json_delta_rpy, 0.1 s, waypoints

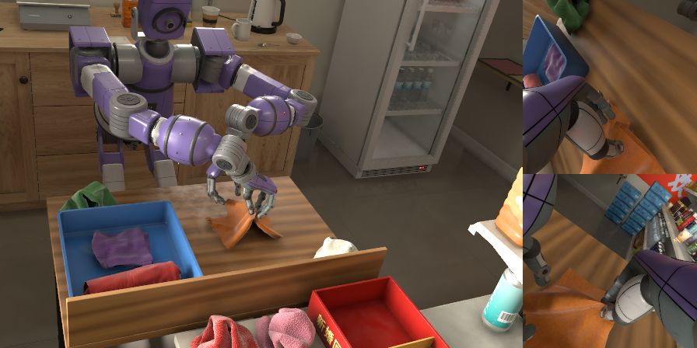R 583 172 89, 0 2 -100, 1 100 2, 0, tips 13 35 125, 19 50 125, 5 49 125, -13 47 121. L 486 131 74, 36 34 -87, 1 93 37, 34, tips 15 -23 125, 21 -72 125, 4 -72 125, -13 -72 121. Base. Camera 1634 -404 927, -75 41 -52, 39 91 16

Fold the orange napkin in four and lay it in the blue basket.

{"right": {"thumb": {"thumb_x": 3.1, "thumb_y": 19.5, "thumb_z": -6.6}, "index": {"index_x": 0.8, "index_y": -12.1, "index_z": -4.5}, "middle": {"middle_x": 0.0, "middle_y": -4.4, "middle_z": -2.0}, "ring": {"ring_x": 0.0, "ring_y": -0.1, "ring_z": 0.0}}, "left": {"position": {"x": 3.4, "y": 1.8, "z": -8.6}, "rotation": {"roll": -0.1, "pitch": 0.0, "yaw": 0.0}, "thumb": {"thumb_x": 0.2, "thumb_y": 0.5, "thumb_z": 0.2}, "index": {"index_x": 0.0, "index_y": 1.0, "index_z": -0.4}, "middle": {"middle_x": 0.2, "middle_y": -0.5, "middle_z": 0.1}, "ring": {"ring_x": 0.0, "ring_y": 1.1, "ring_z": 0.0}}, "base": {"forward": 0.2, "left": -0.6, "turn_left": 0.0}}
